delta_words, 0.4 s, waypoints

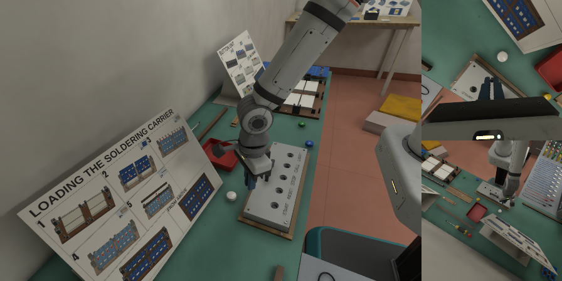R 78 485 426, 0 100 0, -35 0 94, 7. Base. Camera 1370, -4 61 79, 100 6 0

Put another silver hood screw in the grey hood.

R left 1 down 5 near 52 ccw 10 close 7
